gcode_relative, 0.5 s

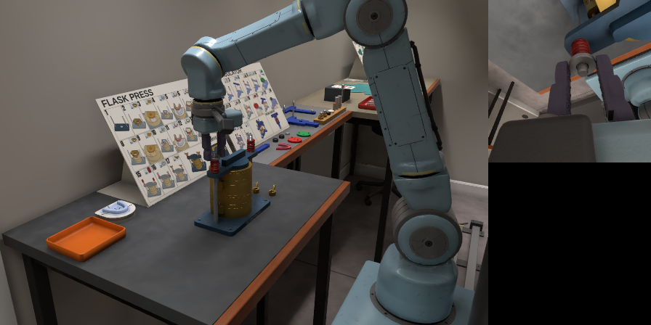R 494 96 185, -1 0 -100, -35 -94 1, 25. Camera 4 786 483, 47 -81 -35, -86 -51 0

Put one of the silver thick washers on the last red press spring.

G91 G1 X0.1 Y-0.1 Z0.0 A0.4 B0.2 C0.0 S39.7
